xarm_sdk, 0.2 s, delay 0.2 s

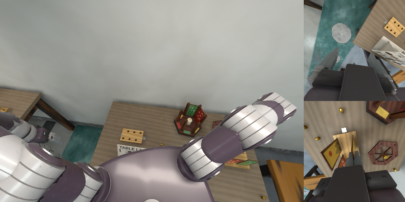R 159 -493 165, 1 -1 -100, 94 -34 1, 6. L 279 418 407, -1 0 -100, 0 -100 0, 94. Base. Camera 11 -17 1019, 55 -12 -83, -21 -98 0
right.set_servo_cartesian([159.1, -493.2, 165.2, 179.4, 0.3, 70.0])
right.set_gripper_position(57)
left.set_servo_cartesian([279.4, 418.2, 406.5, 179.8, 0.5, 0.0])
left.set_gripper_position(850)
base.move(0.0, 0.0, 0.0)

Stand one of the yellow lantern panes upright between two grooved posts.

right.set_servo_cartesian([171.4, -487.2, 251.6, 179.3, 0.1, 72.3])
right.set_gripper_position(3)
left.set_servo_cartesian([279.3, 418.5, 406.5, 179.7, 0.4, 0.0])
base.move(0.2, 0.1, 0.0)
